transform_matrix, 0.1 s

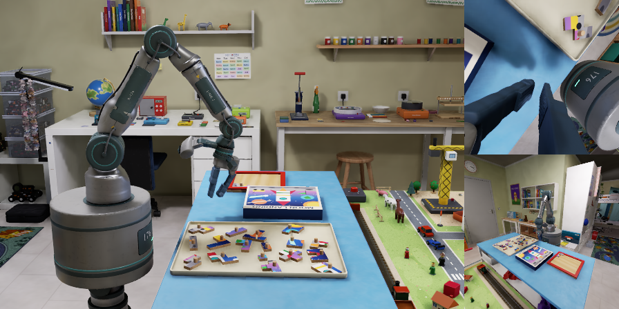R 375 113 885, -26 -11 -96, -87 -40 28, 15. Base. Camera 753 -1665 1475, -16 96 -24, 99 17 -1
matrix: 0.413 -0.874 -0.256 0.375 -0.911 -0.398 -0.108 0.113 -0.007 0.278 -0.961 0.885; gripper: 0.015
base: 0.000 0.000 0.000

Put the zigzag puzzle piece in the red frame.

matrix: 0.405 -0.878 -0.255 0.366 -0.914 -0.388 -0.115 0.050 0.002 0.280 -0.960 0.885
